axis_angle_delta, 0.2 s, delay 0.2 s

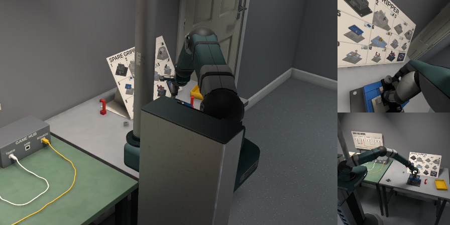R 587 511 111, -5 7 -100, 81 59 0, 19, tips 16 24 125, 14 74 126, 6 44 74. Base. Camera -866 -460 1017, 72 49 -49, 59 -81 6

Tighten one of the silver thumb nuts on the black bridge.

position: 1.4 0.8 -0.1; rotation: -0.27 0.16 -0.95 0.5; gripper: 1.6; thumb: 0.0 0.0 0.0; index: 0.1 -0.6 -0.1; middle: 0.0 0.0 -0.1
